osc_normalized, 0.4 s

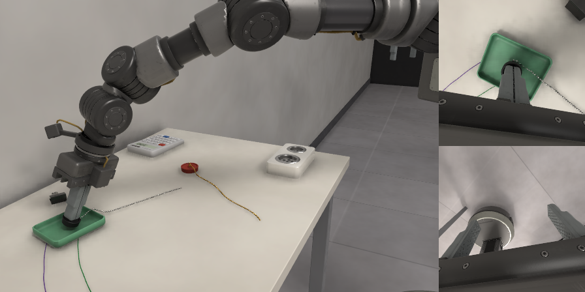R 565 -385 189, 0 0 -100, 0 -100 0, 110. L 310 930 38, 13 36 -92, 51 -82 -25, 0. Base. Camera -415 1050 421, 80 -49 -35, -53 -85 -1

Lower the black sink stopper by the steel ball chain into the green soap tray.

[0.000, 0.000, 0.000, 0.000, 0.000, 0.000, -1.00, 0.000, 0.000, -0.005, 0.000, 0.000, 0.000, 0.99, 0.000, 0.000, 0.000]
